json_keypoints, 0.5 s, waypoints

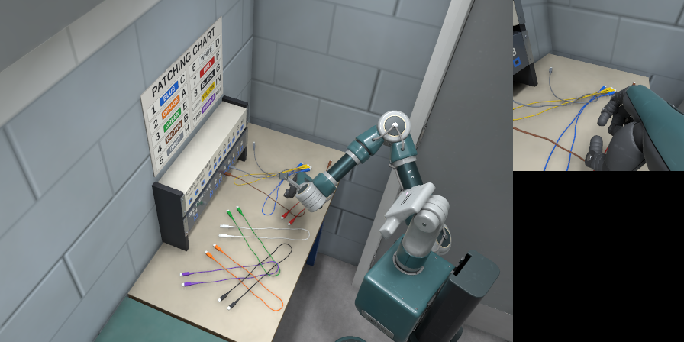R 539 -108 119, 52 6 -85, 31 -94 13, 6, tips 18 32 106, 18 63 108, 6 43 74, -10 40 66, -22 39 59. Base. Camera -102 791 1345, 46 -52 -72, -72 -69 4
{"arm": {"points": [477.2, -115.0, 221.1, 535.3, -95.8, 117.0, 543.5, -120.4, 120.3], "thumb": [17.7, 31.9, 106.2], "index": [18.0, 62.6, 108.4], "middle": [6.1, 43.5, 73.7], "ring": [-10.1, 40.1, 66.2], "little": [-21.7, 39.5, 59.2]}, "base": [0.0, 0.0, 0.000]}

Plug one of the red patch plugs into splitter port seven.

{"arm": {"points": [465.6, -158.3, 195.3, 501.2, -106.3, 92.3, 522.3, -121.4, 95.3], "thumb": [17.8, 32.0, 106.1], "index": [18.2, 62.8, 108.4], "middle": [5.8, 43.7, 73.4], "ring": [-10.2, 40.1, 66.2], "little": [-21.4, 39.5, 59.3]}}
